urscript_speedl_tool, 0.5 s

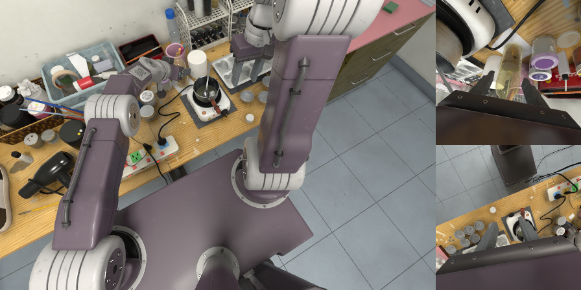R 78 536 439, -11 99 -4, -93 -11 -35, 50. L -157 719 640, 23 70 67, -94 0 33, 68. Camera 820, 0 92 39, 100 0 0

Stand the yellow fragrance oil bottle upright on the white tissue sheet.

speedl(in_tool([0.000, 0.000, 0.000, 0.00, 0.00, 0.00]), a=5) # right
rq_move(138) # right
speedl(in_tool([-0.044, 0.000, -0.162, 0.00, 0.00, 0.00]), a=5) # left
rq_move(97) # left
